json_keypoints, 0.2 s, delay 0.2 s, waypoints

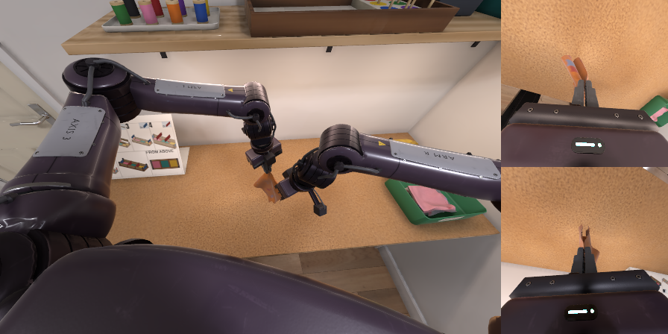R 419 -23 221, 22 22 -95, -71 71 0, 2. L 489 51 221, 5 -19 -98, 70 -70 17, 3. Base. Camera 129 20 729, 57 15 -81, 26 -97 0
{"right": {"points": [393.1, -49.4, 334.9, 426.7, -30.8, 220.8, 411.4, -15.4, 220.8]}, "left": {"points": [483.4, 74.2, 338.8, 496.8, 43.1, 223.1, 481.1, 58.9, 219.2]}, "base": [0.0, 0.0, 0.000]}

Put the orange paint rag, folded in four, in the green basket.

{"right": {"points": [392.6, -51.4, 335.2, 425.4, -32.0, 221.0, 411.3, -17.8, 221.1]}, "left": {"points": [483.5, 73.0, 339.2, 495.4, 42.6, 223.3, 481.6, 56.6, 220.0]}, "base": [13.0, -56.3, -0.043]}
